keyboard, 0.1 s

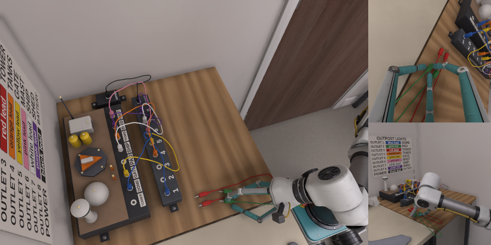R 182 785 199, -62 78 8, -27 -31 91, 20, tips 0 -16 199, 14 8 200, -14 8 200. Base. Camera 802, 4 86 51, 100 -5 0

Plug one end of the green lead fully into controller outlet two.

> a2 f1
